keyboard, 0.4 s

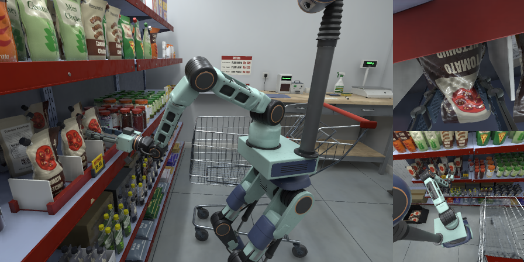R -419 303 880, -96 -18 21, -21 0 -98, 57. Base. Camera 1317, 1 32 95, 100 -2 0

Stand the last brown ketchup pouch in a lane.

> r1 l6 z25
